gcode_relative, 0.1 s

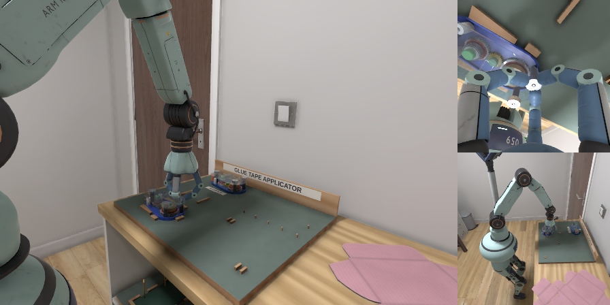R 403 119 57, -1 0 -100, 14 -99 0, 16, tips 0 -16 132, 15 5 131, -13 10 132. Base. Camera 15 -418 357, 72 66 -23, 68 -73 4

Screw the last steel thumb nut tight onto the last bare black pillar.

G91 G1 X0.0 Y0.0 Z0.0 A0.0 B0.0 C0.0 S14.8
M100 (thumb) 0.0 -3.0 1.0
M100 (index) 5.0 1.0 1.0
M100 (middle) -3.0 4.0 1.0
